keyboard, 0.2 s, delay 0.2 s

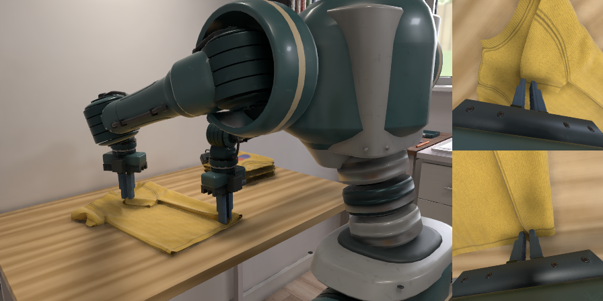R -11 363 813, 0 100 0, 68 0 73, 9. L -288 350 955, -1 100 0, 97 1 -24, 10. Base. Camera 1186, -1 23 97, 100 2 0

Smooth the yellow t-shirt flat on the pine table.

R> z14 L> r1 z14
